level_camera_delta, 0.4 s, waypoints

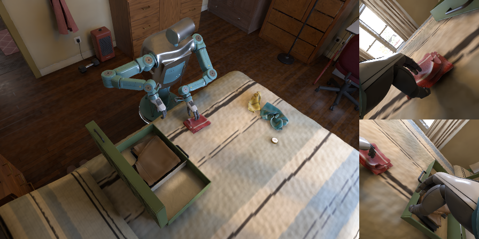R -43 1212 984, -5 100 6, 66 7 -75, 42, tips 15 18 124, 21 75 126, 4 75 125. L 205 1375 1098, 15 97 -17, -64 22 73, 54, tips 15 -12 124, 21 -81 125, 4 -81 125. Base. Camera 1409, 6 79 61, 100 -7 0

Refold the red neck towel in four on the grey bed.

R500500500500500500501t500499500i500500500m500500500 L498510502500500500501t500500500i500500500m500500500 B500500500
